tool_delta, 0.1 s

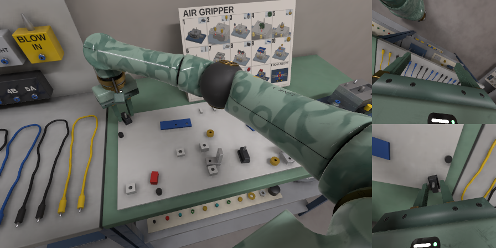R -196 422 410, -1 100 0, -78 -1 -62, 30. L -447 195 -116, 0 100 0, -88 0 -48, 110. Base. Head -29 49. Camera 1318, 0 75 66, 100 0 0

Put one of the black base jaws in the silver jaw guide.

R500501501500500500470 L500500500 B500500500
